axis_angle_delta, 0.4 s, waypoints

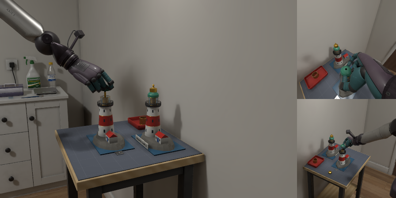R 614 39 181, 51 32 -80, 53 -85 0, 20, tips 17 22 106, 17 70 108, 7 44 66, -10 41 59, -21 40 54. Base. Camera 469 -853 346, 31 92 -22, 95 -32 1

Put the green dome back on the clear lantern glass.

position: 0.0 0.0 -0.8; gripper: 1.7; thumb: 0.0 0.1 -0.1; index: 0.1 -0.4 -0.1; middle: 0.0 0.0 0.0; ring: 0.0 0.0 0.0; little: 0.0 0.0 -0.1
base: 0.0 0.0 0.0
